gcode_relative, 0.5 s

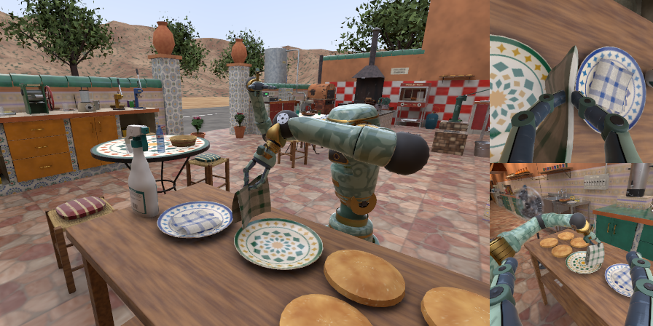R 367 -91 1172, -8 99 -7, 100 8 2, 83, tips 0 -50 96, 0 49 97. L 455 325 947, 55 22 -81, 73 -59 34, 0, tips 0 4 97, 0 -7 98. Camera 509 889 1167, -8 -96 -28, -100 8 0

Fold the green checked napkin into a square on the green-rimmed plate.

T2 G91 G1 X-0.3 Y1.7 Z-0.8 A-0.3 B-0.1 C-0.2 S0.0
